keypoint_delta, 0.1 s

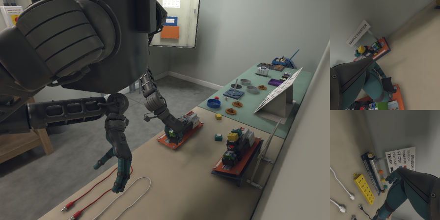R -163 473 392, -47 72 -51, 76 4 -64, 96, tips 15 -12 123, 21 106 124, 4 106 125, -13 107 122. L 60 617 747, 7 99 14, -91 1 42, 26, tips 15 -18 124, 16 -74 125, 7 -45 62, -10 -43 56. Base. Camera 687, 1 51 86, 100 -2 0

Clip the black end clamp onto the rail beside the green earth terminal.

R500500500t500500500i500500500r500500500 L471501491544484542514484550t501487498i501514497m500500501r500500500 B500500500
